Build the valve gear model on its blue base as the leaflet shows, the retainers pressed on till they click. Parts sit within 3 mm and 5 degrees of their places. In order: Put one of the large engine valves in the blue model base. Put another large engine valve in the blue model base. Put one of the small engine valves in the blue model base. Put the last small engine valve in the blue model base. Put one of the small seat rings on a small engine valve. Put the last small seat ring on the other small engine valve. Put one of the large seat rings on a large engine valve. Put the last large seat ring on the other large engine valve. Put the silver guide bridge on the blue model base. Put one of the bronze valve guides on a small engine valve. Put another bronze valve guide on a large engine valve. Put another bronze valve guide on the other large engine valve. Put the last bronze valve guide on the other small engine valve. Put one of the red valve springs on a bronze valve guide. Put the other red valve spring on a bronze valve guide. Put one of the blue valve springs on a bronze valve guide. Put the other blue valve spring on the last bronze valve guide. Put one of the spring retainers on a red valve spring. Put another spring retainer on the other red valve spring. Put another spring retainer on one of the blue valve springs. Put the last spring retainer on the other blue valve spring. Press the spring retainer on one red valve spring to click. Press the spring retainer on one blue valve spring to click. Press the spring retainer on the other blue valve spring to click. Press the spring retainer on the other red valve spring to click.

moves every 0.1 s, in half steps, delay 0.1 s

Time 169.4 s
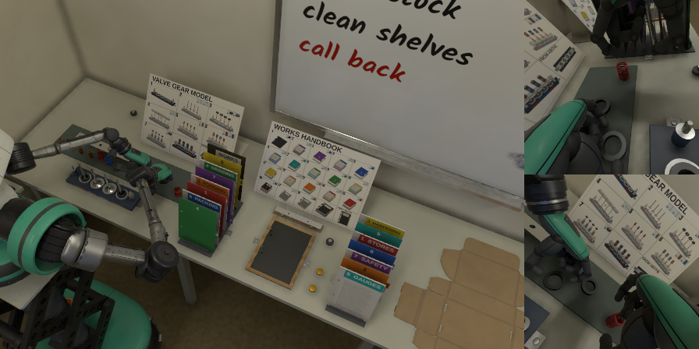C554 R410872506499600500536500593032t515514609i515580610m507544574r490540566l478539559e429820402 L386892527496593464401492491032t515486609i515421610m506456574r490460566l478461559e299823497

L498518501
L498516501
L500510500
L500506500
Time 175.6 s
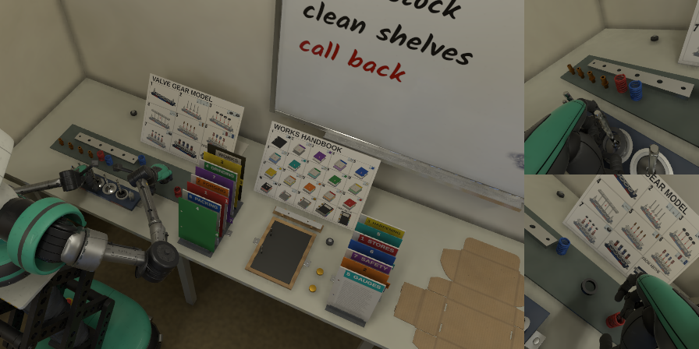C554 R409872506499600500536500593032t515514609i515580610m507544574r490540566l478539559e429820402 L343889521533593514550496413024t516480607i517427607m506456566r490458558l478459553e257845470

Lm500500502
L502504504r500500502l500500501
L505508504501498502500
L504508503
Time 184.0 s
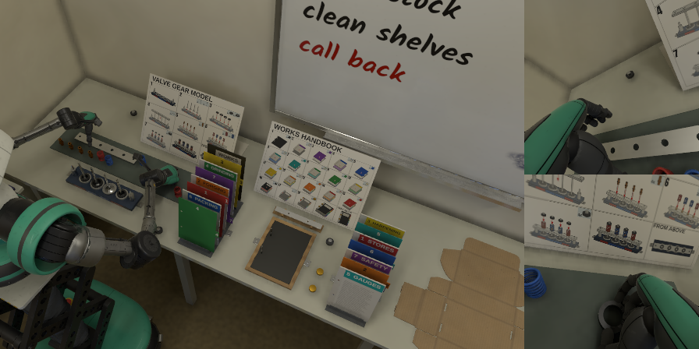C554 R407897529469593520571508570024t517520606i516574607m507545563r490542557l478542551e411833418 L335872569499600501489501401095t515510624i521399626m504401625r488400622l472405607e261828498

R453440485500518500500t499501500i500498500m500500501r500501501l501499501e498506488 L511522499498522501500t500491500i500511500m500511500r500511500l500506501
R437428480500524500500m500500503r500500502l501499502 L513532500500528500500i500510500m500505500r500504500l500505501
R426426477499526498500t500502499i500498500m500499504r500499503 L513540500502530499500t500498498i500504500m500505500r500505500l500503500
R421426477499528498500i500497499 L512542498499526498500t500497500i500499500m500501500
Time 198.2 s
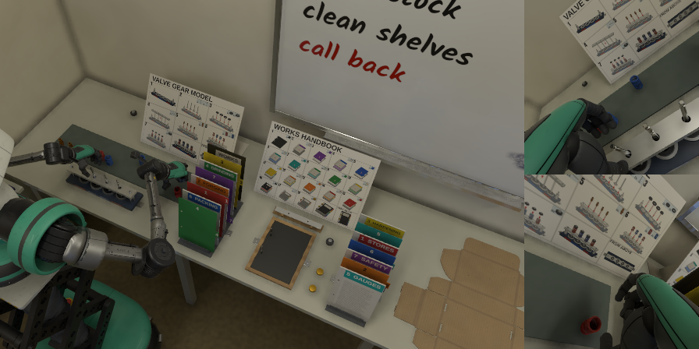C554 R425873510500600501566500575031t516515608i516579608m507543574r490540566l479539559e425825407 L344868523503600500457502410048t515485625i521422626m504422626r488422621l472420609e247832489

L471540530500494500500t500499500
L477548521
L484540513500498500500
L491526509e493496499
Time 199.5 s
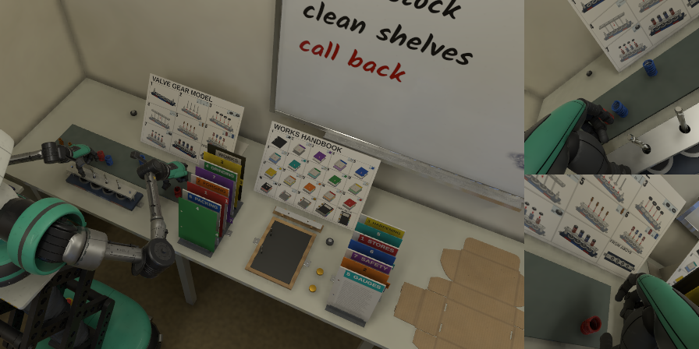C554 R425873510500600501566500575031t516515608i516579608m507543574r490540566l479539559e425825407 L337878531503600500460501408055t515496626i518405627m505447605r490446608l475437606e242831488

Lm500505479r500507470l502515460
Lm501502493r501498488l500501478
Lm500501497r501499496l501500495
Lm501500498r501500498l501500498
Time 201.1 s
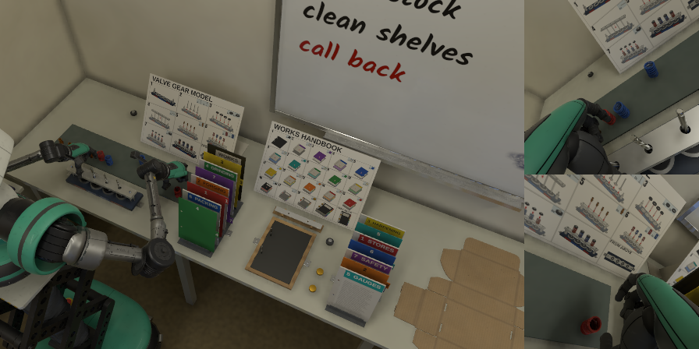C554 R425873510500600501566500575031t516515608i516579608m507543574r490540566l479539559e424825407 L337875531503600500460501408060t515506624i515406625m506457574r490460566l479462560e246838478

L490422510t500489495i501512484
L482424517500498500500t500489489i501510486
L471446530499496498500t500488483i501510491
L459476543498494496500t500491486i500503497
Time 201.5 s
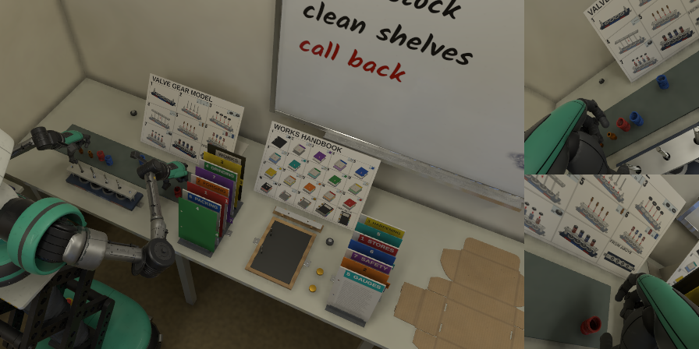C554 R425873510500600501566500575031t516515608i516579608m507543574r490540566l479539559e425825407 L334859534504600501462502408036t516490618i516423609m506457574r490460566l479462560e246836482

L447510554500492496500t501489492i501503500
L439536560500490496500t499500500i500502499l500499499
L434550563500490496500t500495500i501509498m500500498r500500498l500499498
L435556565500490496500t501497499i500502500m499500500r500500499l500499500
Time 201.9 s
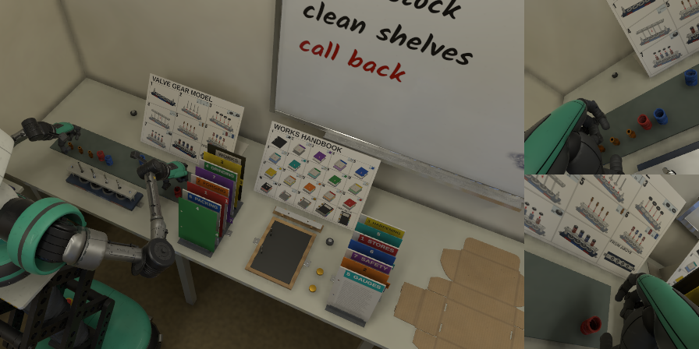C554 R425873510500600501566500575031t516515608i516579608m507543574r490540566l479539559e425825407 L322862546507600500468502405025t516482608i517427607m506457574r490460566l479461560e239833482

L435556565502490495500t501496498i500502500l501500500
L435556565503488496500t501490497i501507498m500500498r500500498l500500498
L434558563503488496500t500499500i500499501m500500501r500500501l500501500
L436556562502490495500l500500501
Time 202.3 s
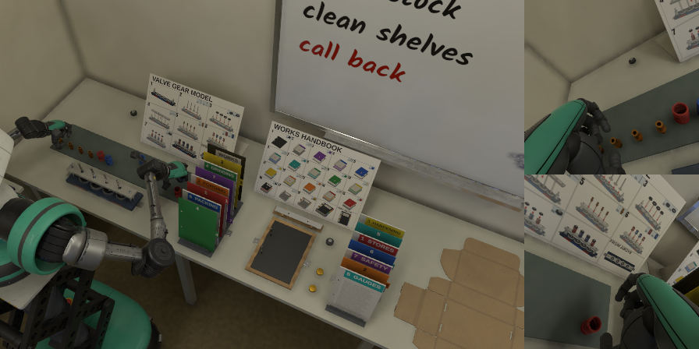C554 R425873510500600501566500575031t516515608i516579608m507543574r490540566l479539559e425825407 L308875560510599501475503403014t517474606i518434606m506457573r490460564l479461558e234831479

L444548556500492496500m500500502e497492506
L455540547501492497500e500494509
L468528533502494499500
L480520518502496499500
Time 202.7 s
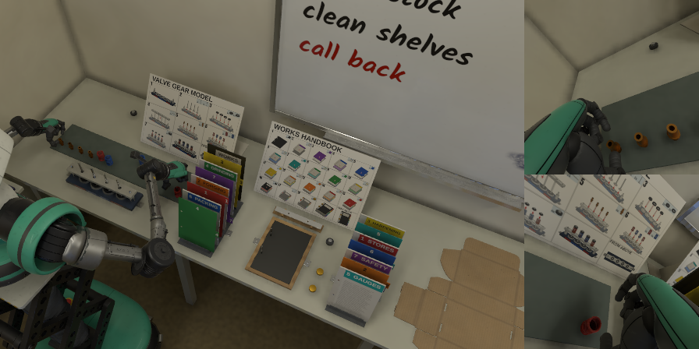C554 R425873510500600501566500575031t516515608i516579608m507543574r490540566l479539559e424825407 L297885571513599502481504402019t517477607i517429608m506457574r490460566l479461560e233830480

L490508510
hold
L500498500
hold
hold
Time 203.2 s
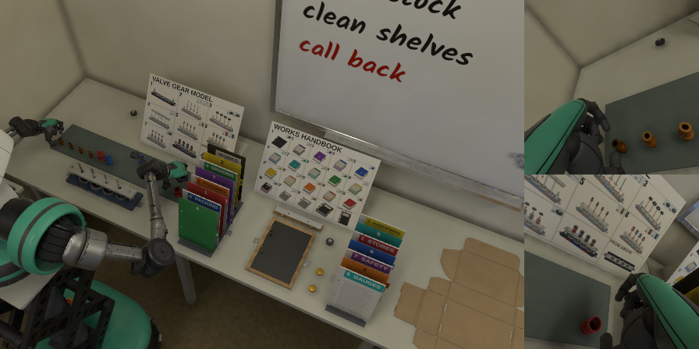C554 R425873510500600501566500575031t516515608i516579608m507543574r490540566l479539559e424825407 L295886573513599502482505402019t517477607i517429608m506457574r490460566l479461560e233830481

hold
L502508499t501495500i501506500
L503516501
L501520502
L501518502i500506500
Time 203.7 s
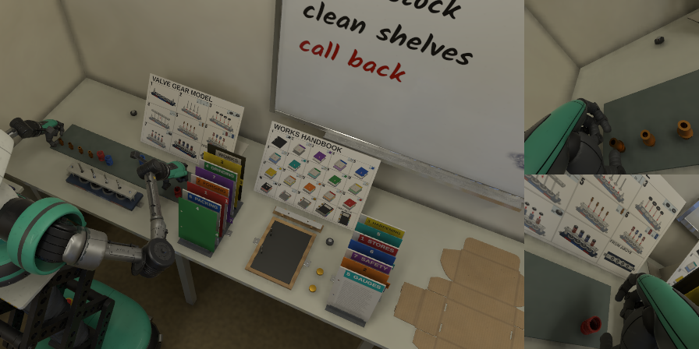C554 R425873510500600501566500575031t516515608i516579608m507543574r490540566l479539559e424825407 L296888573513599502482505402014t517474607i518434608m506457574r490460566l479461560e234830481

L500514500t500499500i500506500
Lt500498500
L500502500t500497500i501506500
Lt500496500i501506500
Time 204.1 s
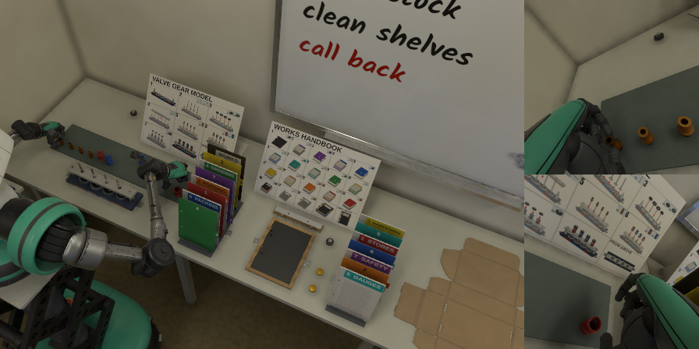C554 R425873510500600501566500575031t516515608i516579608m507543574r490540566l479539559e424825407 L296891574513599502482505402008t517471607i518440608m506457574r490460566l479461560e235831481

Lt500496500i501506500
Li500501499
L500498500499500498500t500499499i500503498m500500499r500500499l500500499
Lt501497497i501505496m500500497r500500497l500500497
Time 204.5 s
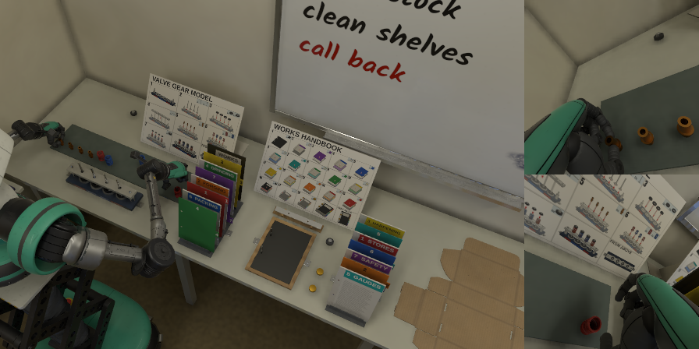C554 R425873510500600501566500575031t516515608i516579608m507543574r490540566l479539559e424825407 L296891574513599502482505402003t517468607i519444609m506457574r490460566l479461560e235831481

L500500500l501500497
Lt501495497i501506497m500500497r500500497
L499498498t500496498m500500497r500500497l501499498
L499486498m500500497l500500498
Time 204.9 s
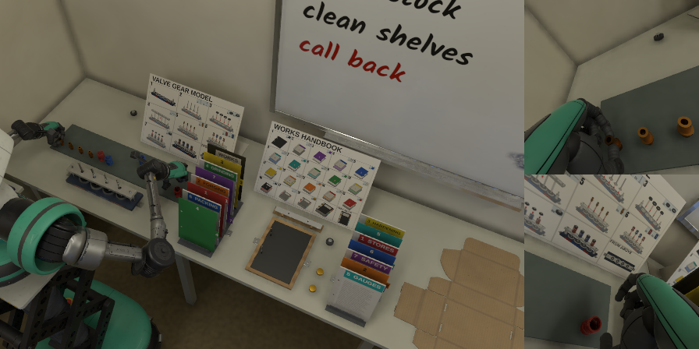C554 R425873510500600501566500575031t516515608i516579608m507543574r490540566l479539559e424825407 L296891574514599502482504402002t518467606i519444608m506457572r490460563l479461557e235831481

L503470496500502500500m500500497r500500497l500500498
L511454487m500500497r500500497l500500498
L521444475500504500500
L533442457498508501500m500500497r500499497l500499498
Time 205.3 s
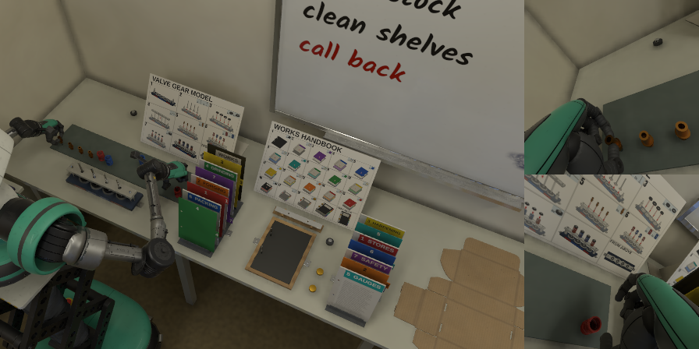C554 R425873510500600500566500575031t516515608i516579608m507543574r490540566l479539559e424825407 L297886572514599502481505402002t518467607i518444609m506457568r490460560l479460554e233830480

L546450438498510501500
L557456428498512501500
L562460421498514501500m500499498r499499499l500499498
L563462420498514501500
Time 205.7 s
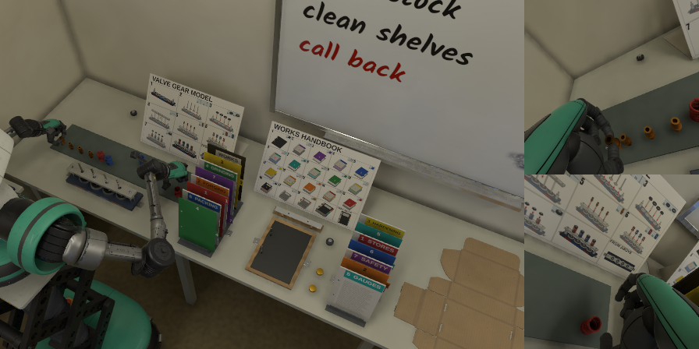C554 R425873510500600500566500575031t516515608i516579608m507543574r490540566l479539559e424825407 L306875560513599501475504403002t518467607i518444609m506457565r490459557l479459552e230829478

L563462420498514501500
L563462420497514499500m500499499r500499499
L562462421497514499500
L555468429498514501500
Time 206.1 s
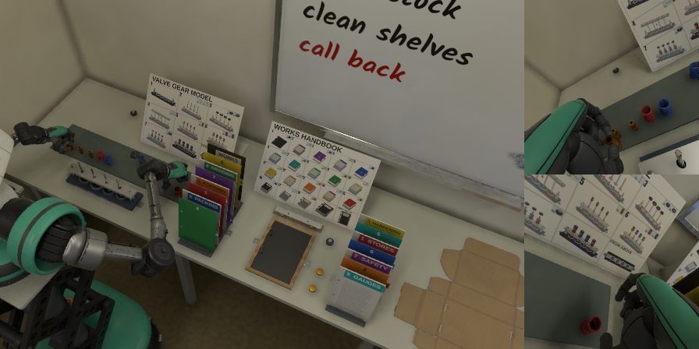C554 R425873510500600500566500575031t516515608i516579608m507543574r490540566l479539559e424825407 L318867545513599499466504406002t518467607i518444609m506456563r490458557l478459551e232831477

L549476439498512501500
L536486458498508501500e517508507
L521494475e510504506
L508498489
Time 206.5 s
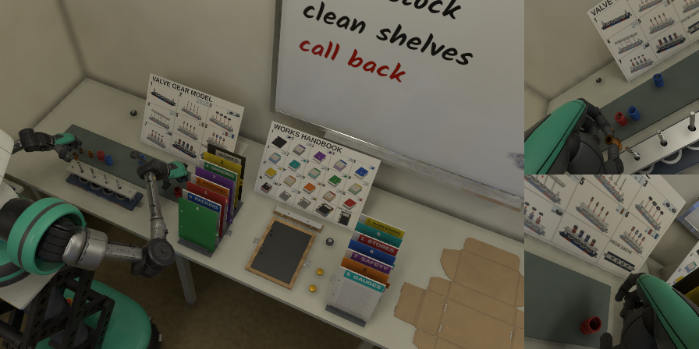C554 R425873510500600501566500575031t516515608i516579608m507543574r490540566l479539559e424825407 L330861529512599497458503409002t518467607i518444609m506455563r490458556l478459551e236834477

L503500496
hold
hold
hold
L498500501502502499500
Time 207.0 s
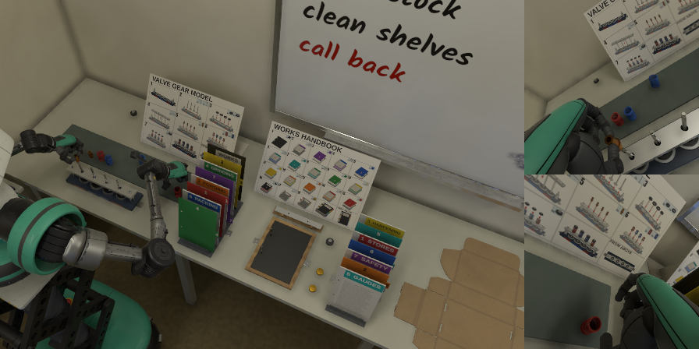C554 R425873510500600501566500575031t516515608i516579608m507543574r490540566l479539559e425825407 L331861528512599497457502410002t518467607i518444609m506455563r490458556l478459551e237834477

L498502501504502498500
L500506500
L500510500502500499500
L500510500
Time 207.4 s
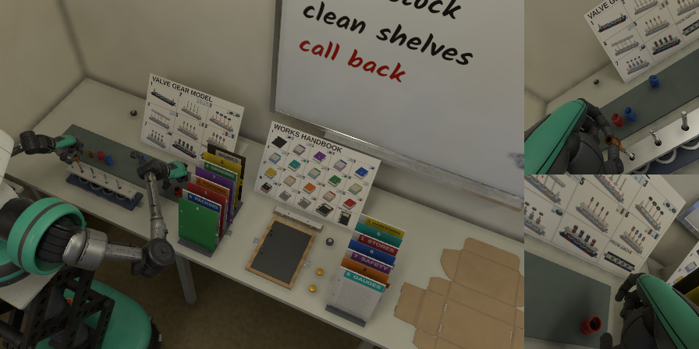C554 R425873510500600501566500575031t516515608i516579608m507543574r490540566l479539559e425825407 L331862528513599498456504410002t518467607i518444609m506455563r490458556l478459551e236834477

L500510500
L499510498
L499508498
L500504500
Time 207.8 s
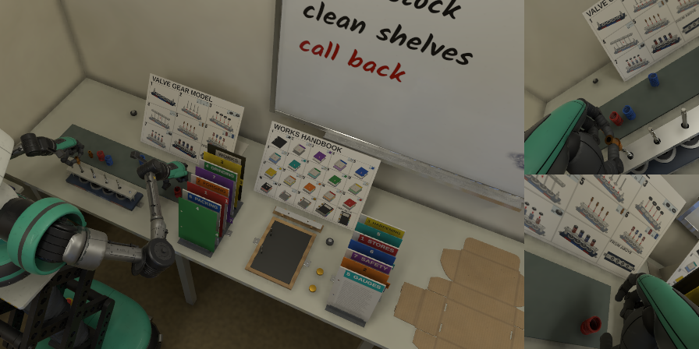C554 R425873510500600501566500575031t516515608i516579608m507543574r490540566l479539559e425825407 L331864528513599498456504410002t518467607i518444609m506455563r490458556l478459551e235834476

hold
hold
hold
L500510500
L499524498
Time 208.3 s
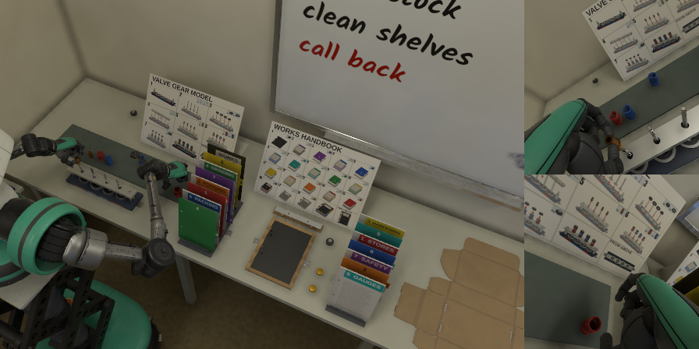C554 R425873510500600501566500575031t516515608i516579608m507543574r490540566l479539559e425825407 L331865528513599499456504410002t518467607i518444609m506455563r490458556l478459551e235834476

L499536498
L498544501500498500500
L498542501
L500536500
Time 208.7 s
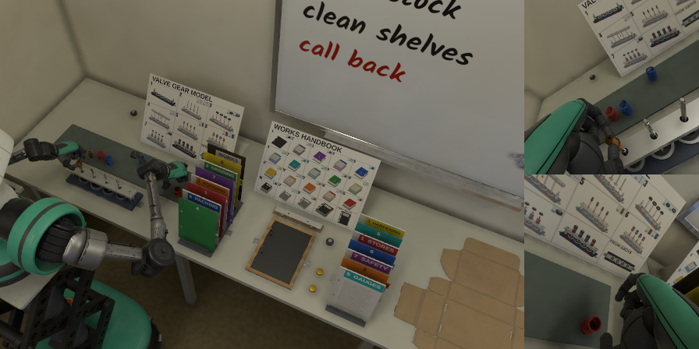C554 R425873510500600501566500575031t516515608i516579608m507543574r490540566l479539559e425825407 L330872528513599498457504410002t518467607i518444609m506455563r490458556l478459551e235835473

L499530498
L499526498
L500518500
L500512500
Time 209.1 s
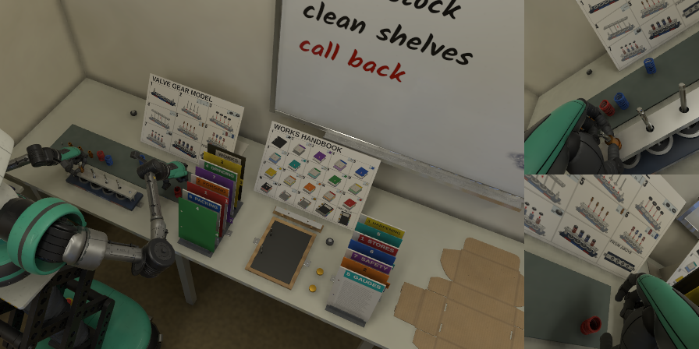C554 R425873510500600501566500575031t516515608i516579608m507543574r490540566l479539559e425825407 L330879528513599498457504410002t518467607i518444609m506455563r490458556l478459551e236836471

hold
Lt498497498r500499500
hold
hold
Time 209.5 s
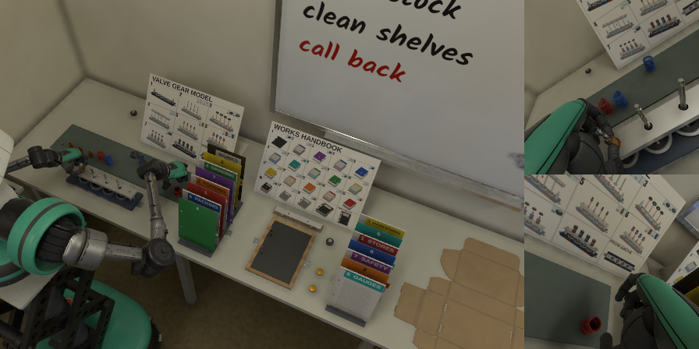C554 R425873510500600501566500575031t516515608i516579608m507543574r490540566l479539559e425825407 L330881528513599499457504410002t518467607i518444609m506455563r490458556l478459551e236837471

Lt500498499i501503499
Lt501500500i500501500r500501500
Lt501501500i500499500
L500496500t501502500i500498499
L499486503t501503500i500498500
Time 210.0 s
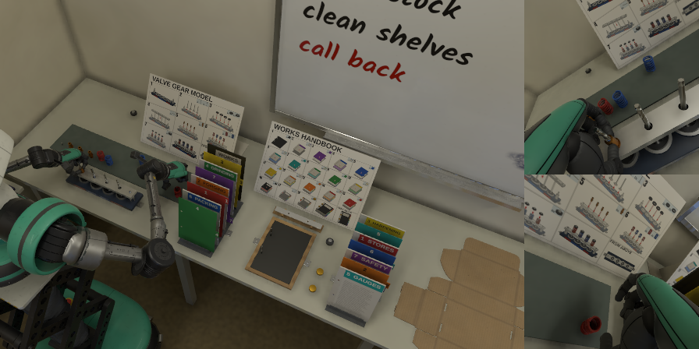C554 R425873510500600501566500575031t516515608i516579608m507543574r490540566l479539559e425825407 L330881528513599499457504410003t517467607i518443609m506455563r490458556l478459551e236837471

L497474506t500504500i499497499
L491462516t499508500i498490499m500501504r500500503l500500502
L483458527t499508499i499488499m500502507r500501504l500501503
L473474547t499506500m500501508r500503505l501502506
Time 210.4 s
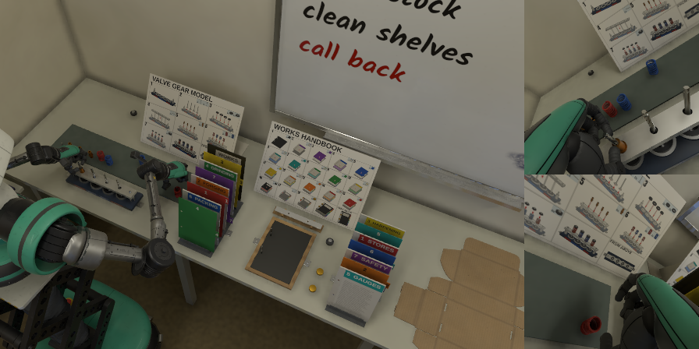C554 R425873510500600501566500575031t516515608i516579608m507543574r490540566l479539559e425825407 L329876530513599499457504410010t518472607i518438608m506455563r490458557l478459551e235835473

L461496562t499502500m500500507r500501506l500501503
L455518577m500500505
L452534583r500499503l500500502e487478523
L448540585r500500502
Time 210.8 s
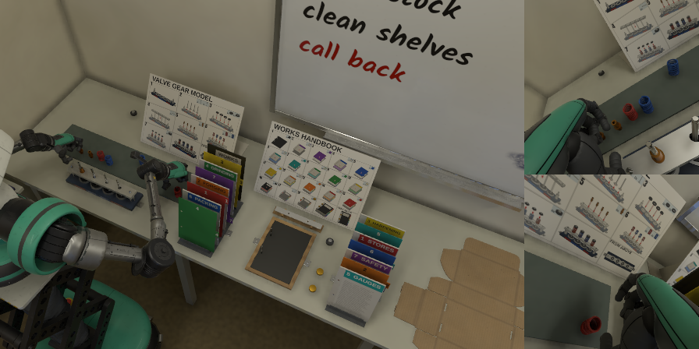C554 R425873510500600501566500575031t516515608i516579608m507543574r490540566l479539559e425825407 L322874543513599498457504410020t516478607i517429608m506456573r490460563l478460556e232831477

L449540582r500500502
L453538576l500500502
L460534565502500499500
L471524548
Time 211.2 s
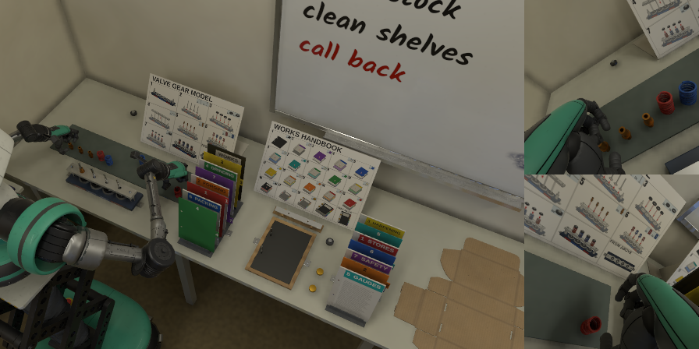C554 R425873510500600501566500575031t516515608i516579608m507543574r490540566l479539559e425825407 L311883560513599498457504410020t516477607i517429608m506457574r490460566l478460558e232828482

L482516530l501500501
L492508514
Ll501501501
L500498500
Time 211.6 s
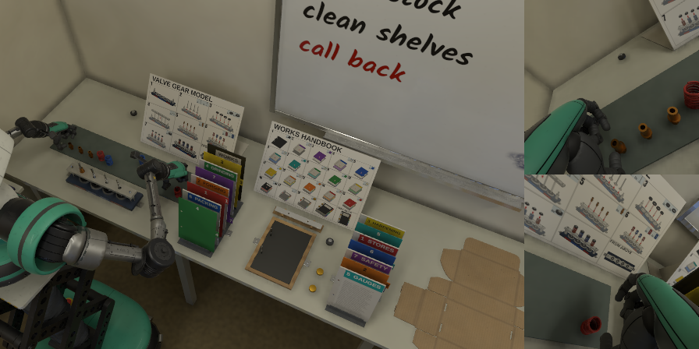C554 R425873510500600500566500575031t516515608i516579608m507543574r490540566l479539559e425825407 L307887568513599498457504410020t516477607i517429608m506457574r490459566l479460559e234827485

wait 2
L500500500
L500504500t501495500i500505500
L500512500
L503518501i500505500
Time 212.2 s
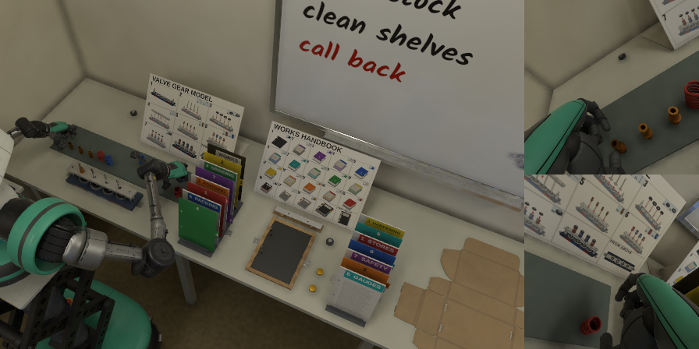C554 R425873510500600501566500575031t516515608i516579608m507543574r490540566l479539559e425825407 L307887568513599499457505410016t517476607i517431608m506457574r490460566l479461560e234827485

L503520501i500505500
L500516500t500499500i500505500
L499510498t500498500i500505500
L500504500t500497500i500505500
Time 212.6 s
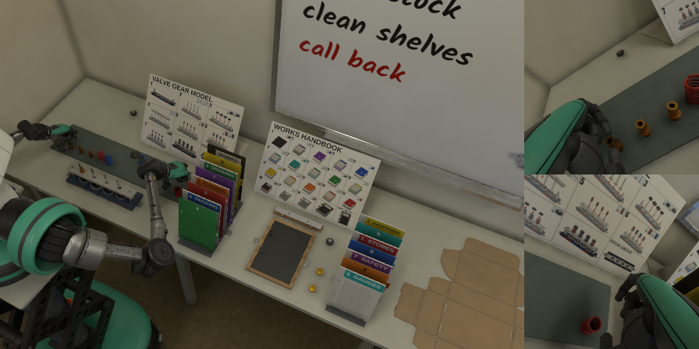C554 R425873510500600501566500575031t516515608i516579608m507543574r490540566l479539559e425825407 L307891568513599499457505410010t517472607i518437608m506457574r490460566l479461560e235829484

L500502500t500496500i500505500
Lt500496500i500505500
Lt501496500i501505500
Lt500500499i500501500
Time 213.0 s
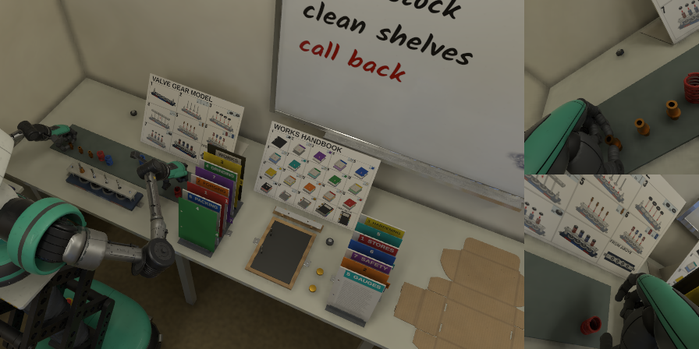C554 R425873510500600501566500575031t516515608i516579608m507543574r490540566l479539559e425825407 L307891568513599499457505410004t517469607i518442608m506457574r490460566l479461560e235829484

Lt501499498i501502498r500500499l500500499
Lt501497497i501504496m500500497r500500497l500500497
Li501504497l501500497
Lt500496499i501505499m500500497r500500497
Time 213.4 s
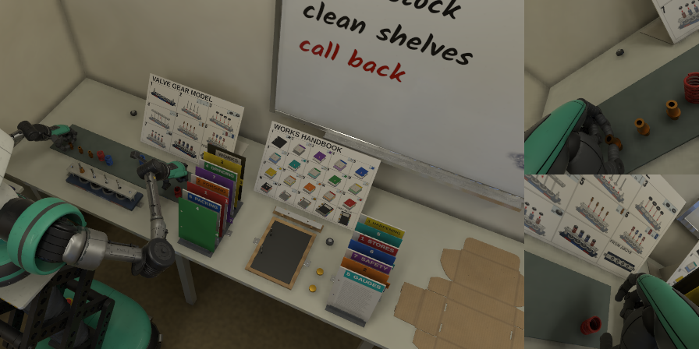C554 R425873510500600501566500575031t516515608i516579608m507543574r490540566l479539559e425825407 L307892568513599499457505410002t518467606i519443607m506457572r490460564l479461558e235829484

Li500505499m500500497r500500497l501499497
Lm500500497
L500492500m500500497r500500497
L500482500i501505497m500500497r500500497l500500498
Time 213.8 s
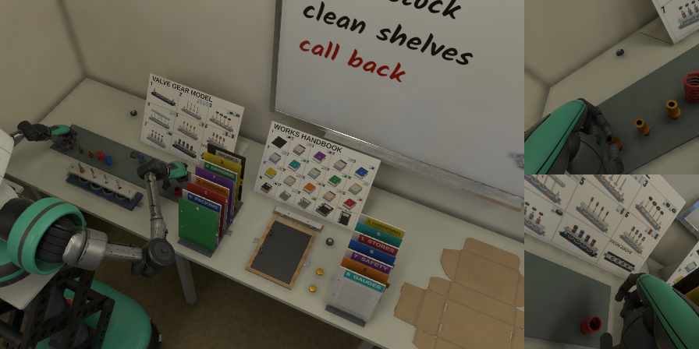C554 R425873510500600501566500575031t516515608i516579608m507543574r490540566l479539559e425825407 L307891568513599499457505410002t518467607i518443608m506457569r490460561l479460555e235829484

L503470494499502498500
L510460485499504498500t499497498m500500497r500499497l500500498
L521452475500508500500
L532446462500512500500
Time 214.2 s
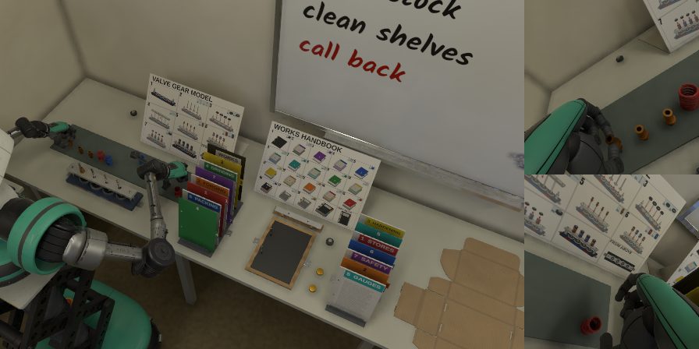C554 R425873510500600500566500575031t516515608i516579608m507543574r490540566l479539559e425825407 L309884566514599498455505411002t518467607i518443608m506457565r491459558l479460553e233827484

L542448448499518498500m500499498r499499499l500499499
L551456436499522498500
L558464427499524498500
L560466426499524498500m500499499r500499499l500499499
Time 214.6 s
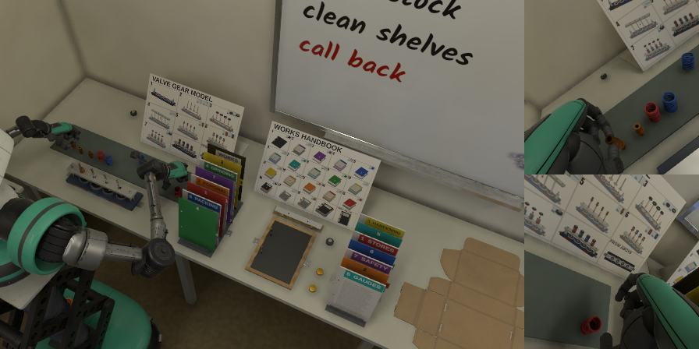C554 R425873510500600500566500575031t516515608i516579608m507543574r490540566l479539559e425825407 L317875556514599497445505417002t518467607i518443608m506456563r490458557l479459552e231825484

L559466425497524499500
L560466426497524499500
L560466426499526498500
L559466429499526498500
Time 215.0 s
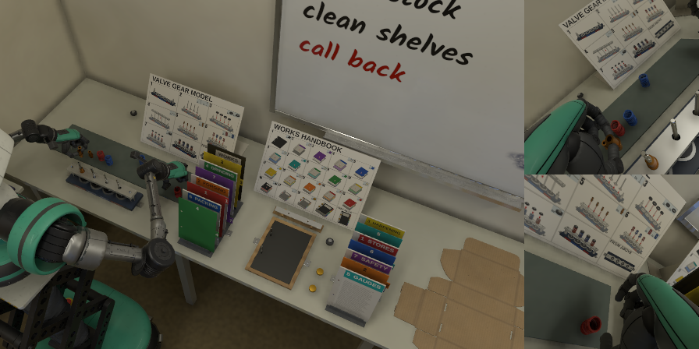C554 R425873510500600500566500575031t516515608i516579608m507543574r490540566l479539559e425825407 L331867538514599493430505429003t518467607i518443608m506455562r490458556l478458551e232826484

L553472435499522498500
L546478446497518499500
L533486459497514499500
L521492475499508498500
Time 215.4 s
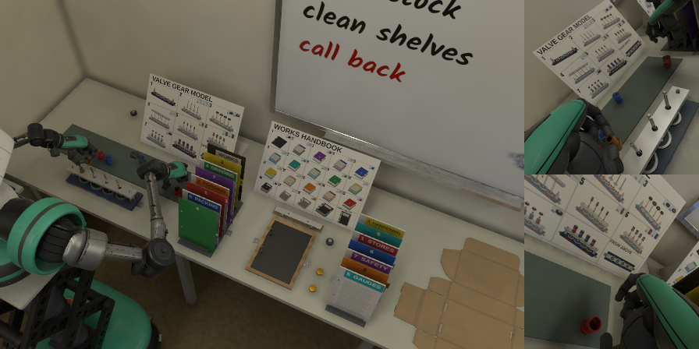C554 R425873510500600501566500575031t516515608i516579608m507543574r490540566l479539559e425825407 L342862524513599490420505441003t518467607i518443608m506455562r490458556l478458551e237828486

L510498485499504498500
hold
hold
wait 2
L500502500502500499500
